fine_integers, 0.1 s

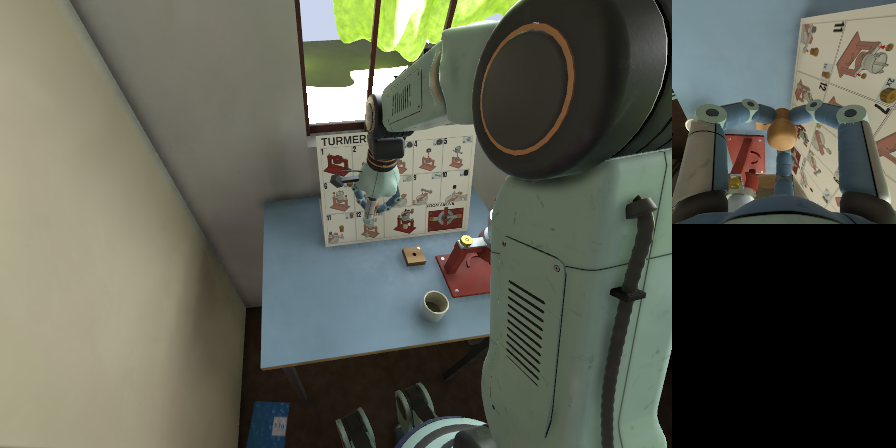R 454 -59 160, 2 3 -100, 78 -62 0, 16, tips 0 -18 131, 13 7 132, -13 8 132. Base. Camera 49 183 676, 60 -22 -77, -35 -94 0
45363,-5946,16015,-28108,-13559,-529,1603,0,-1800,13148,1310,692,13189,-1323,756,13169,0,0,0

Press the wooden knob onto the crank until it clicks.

43028,-10707,18104,-28044,-13561,-428,108,0,-935,12649,-7,70,12277,-156,55,12371,10,0,-1
